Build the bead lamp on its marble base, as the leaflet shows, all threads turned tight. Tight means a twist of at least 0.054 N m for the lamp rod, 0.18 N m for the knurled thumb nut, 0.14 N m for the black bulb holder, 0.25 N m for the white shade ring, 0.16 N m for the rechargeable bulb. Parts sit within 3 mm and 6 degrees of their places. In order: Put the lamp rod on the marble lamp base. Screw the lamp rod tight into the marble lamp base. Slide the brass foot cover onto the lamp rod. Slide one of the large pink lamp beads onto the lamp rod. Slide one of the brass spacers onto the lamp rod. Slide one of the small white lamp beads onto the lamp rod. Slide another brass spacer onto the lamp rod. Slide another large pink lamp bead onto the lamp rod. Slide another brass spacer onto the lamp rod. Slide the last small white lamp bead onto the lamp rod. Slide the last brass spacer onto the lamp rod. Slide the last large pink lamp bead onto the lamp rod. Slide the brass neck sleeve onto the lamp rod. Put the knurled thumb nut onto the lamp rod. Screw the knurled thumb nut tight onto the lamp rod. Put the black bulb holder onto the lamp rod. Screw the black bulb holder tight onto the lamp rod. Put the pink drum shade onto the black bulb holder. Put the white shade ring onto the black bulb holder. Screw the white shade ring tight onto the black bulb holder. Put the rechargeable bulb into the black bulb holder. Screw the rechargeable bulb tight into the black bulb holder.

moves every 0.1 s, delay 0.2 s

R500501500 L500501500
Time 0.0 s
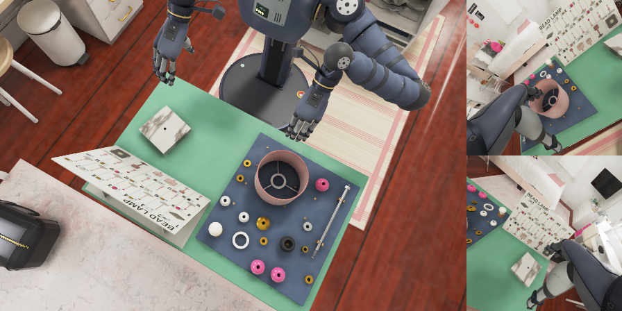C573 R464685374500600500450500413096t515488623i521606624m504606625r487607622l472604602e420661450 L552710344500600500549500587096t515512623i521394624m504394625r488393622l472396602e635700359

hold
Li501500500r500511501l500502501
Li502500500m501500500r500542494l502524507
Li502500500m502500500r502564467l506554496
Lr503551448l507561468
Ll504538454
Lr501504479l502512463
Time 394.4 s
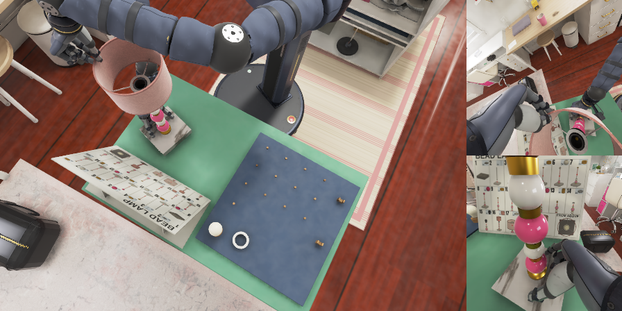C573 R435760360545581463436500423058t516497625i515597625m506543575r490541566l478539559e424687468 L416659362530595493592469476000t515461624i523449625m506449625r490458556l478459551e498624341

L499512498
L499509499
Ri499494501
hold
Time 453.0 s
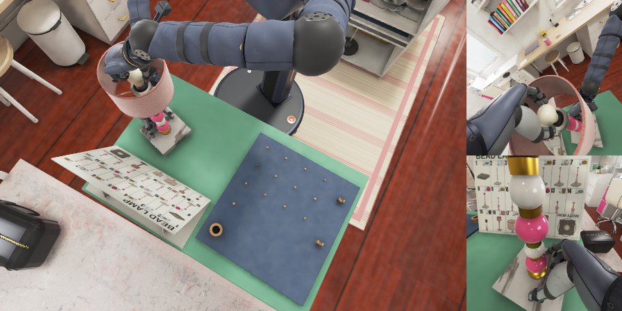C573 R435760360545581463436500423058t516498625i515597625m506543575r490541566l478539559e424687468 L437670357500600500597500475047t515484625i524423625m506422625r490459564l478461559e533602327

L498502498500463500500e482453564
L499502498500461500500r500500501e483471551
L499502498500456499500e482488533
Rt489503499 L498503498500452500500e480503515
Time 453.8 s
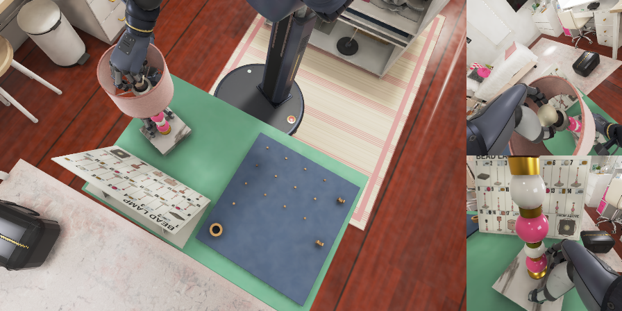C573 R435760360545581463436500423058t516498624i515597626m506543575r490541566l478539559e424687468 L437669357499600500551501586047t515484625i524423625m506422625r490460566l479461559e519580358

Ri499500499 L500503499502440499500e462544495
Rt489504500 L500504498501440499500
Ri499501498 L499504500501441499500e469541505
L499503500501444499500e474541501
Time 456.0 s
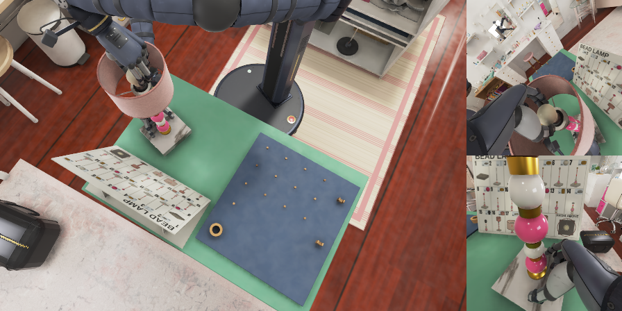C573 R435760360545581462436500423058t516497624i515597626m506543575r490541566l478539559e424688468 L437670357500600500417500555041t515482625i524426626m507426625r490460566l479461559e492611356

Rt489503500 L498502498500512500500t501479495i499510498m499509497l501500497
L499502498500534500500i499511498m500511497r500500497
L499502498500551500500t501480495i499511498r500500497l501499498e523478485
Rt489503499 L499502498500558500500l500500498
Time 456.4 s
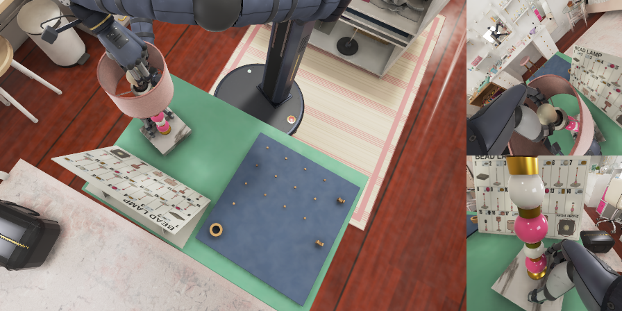C573 R435760360545581462436500423058t517497625i515597626m506543575r490541566l478539559e424688468 L437670357500600500425500566038t515479624i524426625m506426625r490460563l479461557e493610355

Ri499501499 L499502498500558499500r500500497l500500498
L499502498500558500500l500500498
Rt488502499i498500500 L499502498500558500500
Ri498500500 L499502498501559500500r500499497l500499498
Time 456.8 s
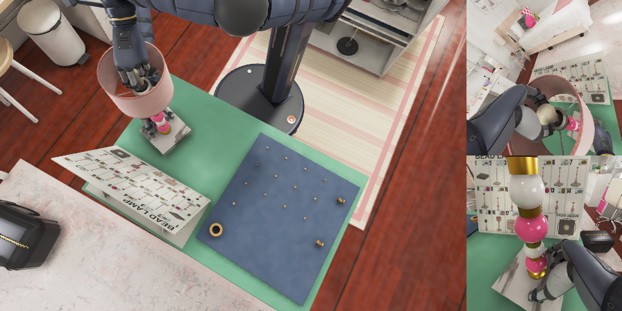C573 R435760360545581463436500423058t517497625i515597625m506543575r490541566l478539559e424688468 L437670357500600500500500600037t515479624i524427625m506427625r490460560l479461554e504603346

L498502498501558500500e543509465
Rt489502499 L498502498500557500500
Rt489502499 L498502499500554500500r500499499l500499499
L498502498501548500500e529519478
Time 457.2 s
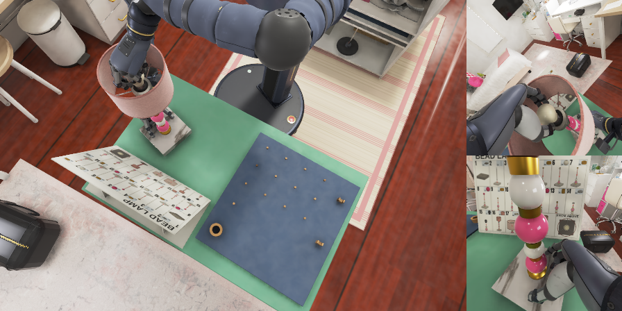C573 R435760360545581463436500423058t516497624i515597625m506543575r490541566l478539559e424688468 L438670357500600500576500565037t515479624i524427625m506427625r490459557l478459552e521605331

L498502498501543500500
L498502499501541500500r499499499
L498502498501541500500
Rt489503500 L498502498501541500500
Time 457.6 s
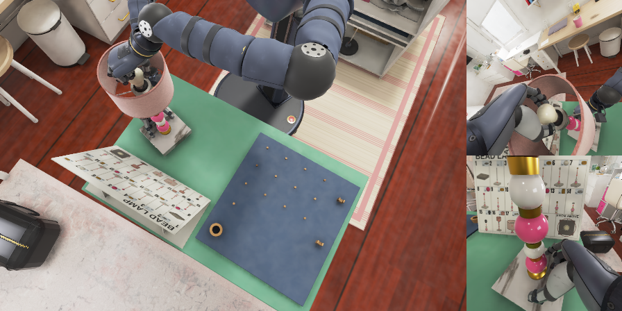C573 R435760360545581463436500423059t516497624i515597625m506543575r490541566l478539559e424688468 L438670357501600499600499493037t516479624i524427625m506427625r490458556l478459551e533616320

L498502498500542500500
L498502499500545500500
L498502499500548500500
Ri499501500 L498502499500553500500
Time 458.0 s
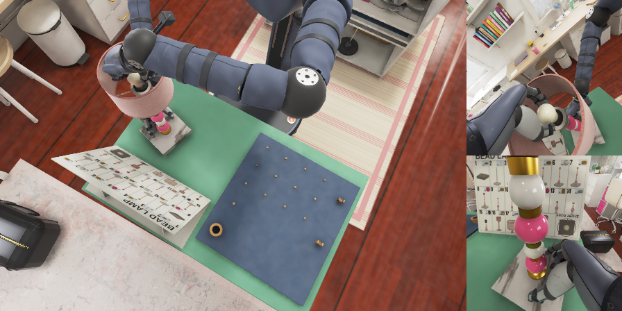C573 R435760360545581463436500423058t516497625i515597625m506543575r490541566l478539559e424687468 L438670357500600500582499443037t516479624i524427625m506427625r490458556l478459551e532625318

L498503499500557500500e455510522
L498503499500559499500
Rt489502499 L498502499500556499500t499480495
L499502500500545499500
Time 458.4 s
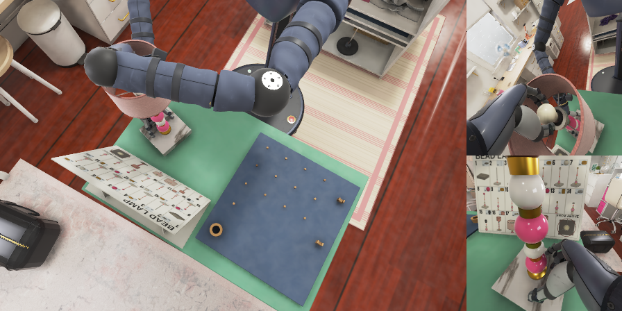C573 R435760360545581463436500423058t516497625i515597626m506543575r490541566l478539559e424687468 L437671356499600500517500402037t516479624i524427625m506427625r490458556l478459551e517634323

L499502499499533499500
L499502499498527499500e477491524
Rt489501499 L499502499498526499500e482484523
L499502499499520499500e486479519
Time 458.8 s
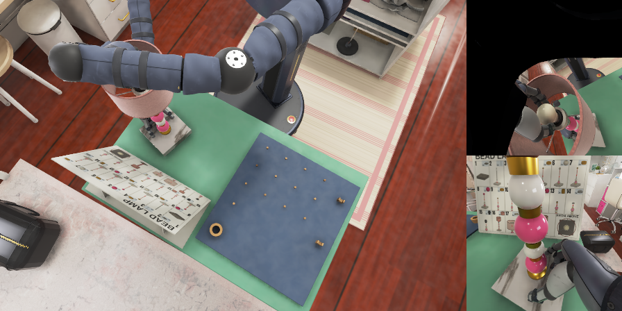C573 R435760360545581463436500423058t516497625i515597626m506543575r490541566l478539559e424688468 L437671357499600501458501409037t515479624i524427625m506427625r490458556l478459551e501635336

L499502499499510499500
hold
L499502498
hold
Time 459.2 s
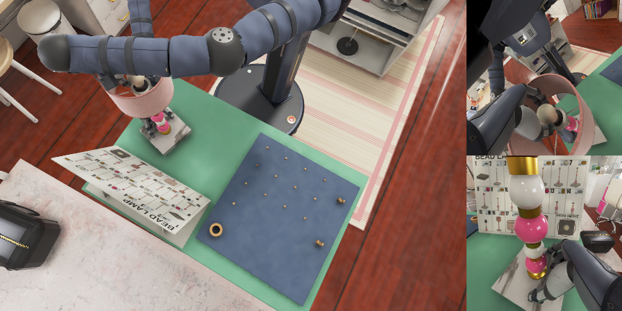C573 R435760360545581462436500423058t516497625i515597626m506543575r490541566l478539559e424688468 L437671357500600501438500421037t515480624i524427625m506427625r490458556l478459551e495629343

hold
Ri499502499
Rt488500498
L499501499
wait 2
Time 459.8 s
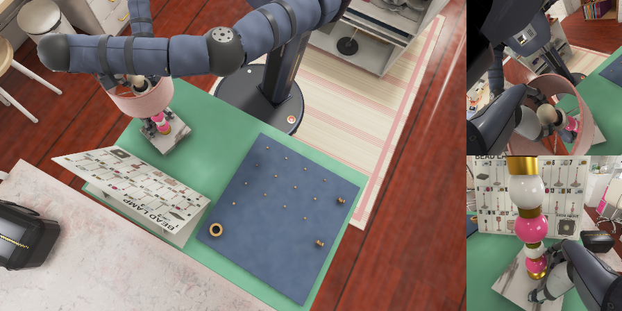C573 R435760360545581463436500423059t516497624i515597625m506543575r490541566l478539559e424688468 L437671357500600500438500421037t515479624i524427625m506427625r490458556l478459551e495629343

hold
Rt489502500i499502500 Lt500490498i499505499m500505499
Lt501500500i500501500m500501500
L499501498500499500500t500501500i500498500m500499500
Rt488502500 L499501498500495500500t500502500i500497500m500497500
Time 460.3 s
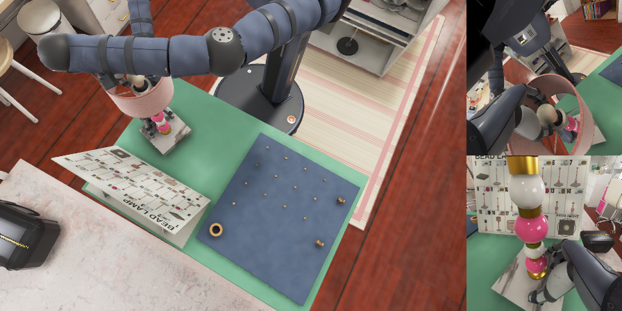C573 R435760359545581462436500423059t516496624i515597625m506543575r490541566l478539559e424688468 L437671357500600500438500421038t515480624i524427625m506427625r490458556l478459551e495629343

Rt488502499 L499502498500475500500t500503500i500496500m500496500
L499502498500454500500e536497464
L500502497500443500500r500500501
Rt488501499 L500501498501441501500r500502503l500501504e553490462
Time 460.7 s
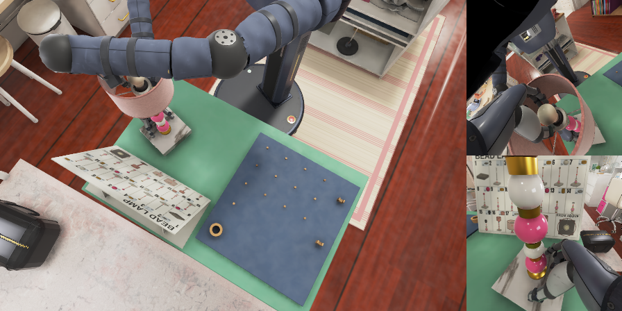C573 R435760360545581463436500423058t517498625i515598626m506543575r490541566l478539559e424687468 L437670357500600499451499413044t515483624i524424625m506424625r490458556l478459551e498629339

Rt488501499i498501499 L499501499501440501500r500502506l500501503
L498502499501441501500r500501504l501502506e550479478
L498502500501446501500l501501504
Ri498500500 L499501499501452501500r500500502l501501504
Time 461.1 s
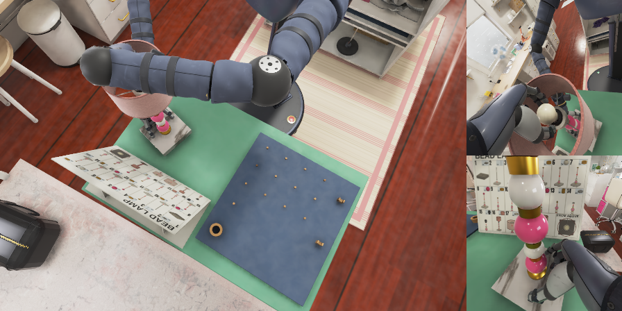C573 R435760360545581463436500423059t516497625i515598625m506543575r490541566l478539559e424687468 L438670356501600499533499406047t515485624i524423626m506422625r490459559l478459554e519626324

Rt488501499 L499502499501456501500e522463505
L499502499500459501500r500500502
L499502500500462500500r500500502l500500501e505450523
L498502500500463500500r500500502
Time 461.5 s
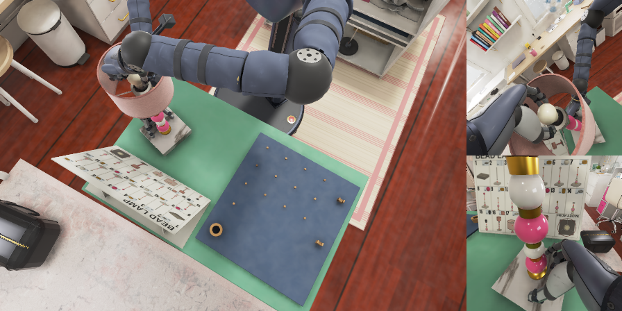C573 R435760359545581463436500423059t516497625i515598625m506543575r490541566l478539559e424687468 L438670356500600500588500452047t515485624i524422626m506422625r490460563l479461559e533613322

Rt488500499 L498501499500463500500r500500502e491450539
L499502499500463500500e488461537
Ri499499500 L499502499500462500500e486481523
Rt488500498 L498503499500455500500e480502508
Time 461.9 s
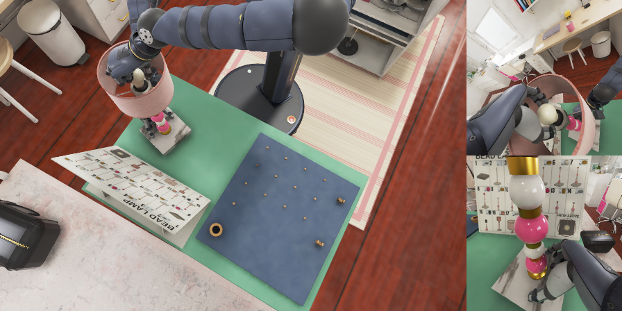C573 R435760359545581463436500423059t516497625i515598625m506543575r490541566l478539559e424687468 L438670356500600500600500506047t515485624i524422626m506422625r490460565l478461560e532593334

Rt488499498 L497502498500447500500e471512506
L497502499500443500500
L498502500500442500500e459513519
L498502501500441500500t500499500e458529510
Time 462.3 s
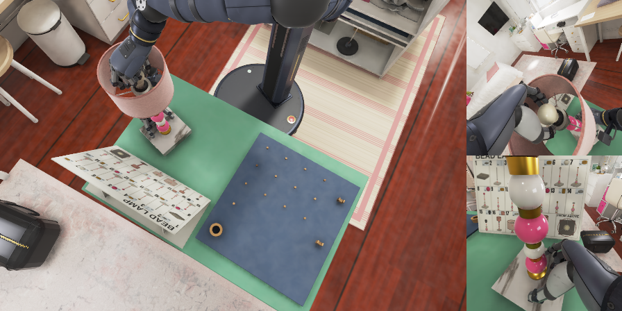C573 R435760359545581463436500423059t516496624i515598625m506543575r490541566l478539559e424687468 L438670356500600500576500565047t515485624i524422626m506422625r490460566l478461560e523591340

L499504499501440499500
L500504498501440499500
L499503500501441499500
L499503501501441499500
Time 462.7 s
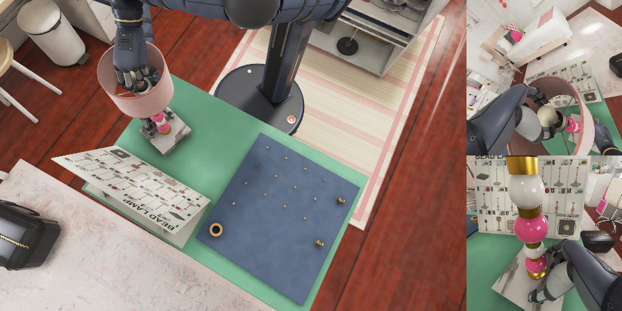C573 R435760359545581463436500423059t516496624i515597625m506543575r490541566l478539559e424688468 L437670356499600499499500600047t515485624i524422626m506422625r490460566l478461560e506599347

L499503500501443499500e475530512
L499503499501463499500
Ri498499500 L499503499501486500500
hold
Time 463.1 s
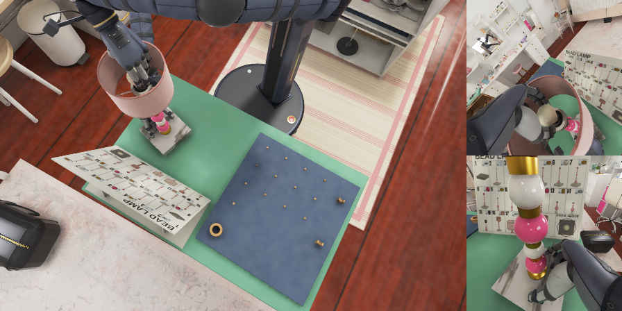C573 R435760359545581463436500423059t516497624i515598625m506543575r490541566l478539559e424688468 L437670356499600499424500565047t515484624i524422626m506422625r490460566l478461560e493609355

Rt488501499
hold
hold
Rt488501499 Lt500495500i500505500m500505500
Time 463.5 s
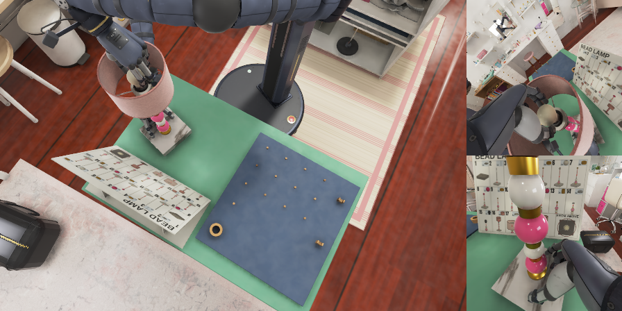C573 R435760359545581463436500423059t516496624i515597625m506543575r490541566l478539559e424687468 L437670357499600499416500555047t515484624i524422626m506422625r490460566l478461560e492612356

Ri499499500 L500502499500501499500
Lt500495500i500506500m500505500
Lt499500500i500501500m500501500
L499503499501501500500t500492499i499504499m500503499r500500499l501500499
L499503499501505500500t501484497i499507499m500507498r500500497l501500497
